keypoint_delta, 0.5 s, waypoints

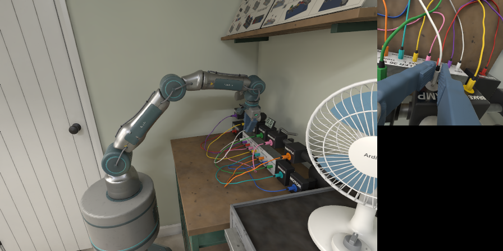R 279 416 998, -4 97 25, -17 -26 95, 10. Base. Camera 568, -3 35 94, 100 7 0

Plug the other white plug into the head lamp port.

R514500502501499504502501496 B500500500
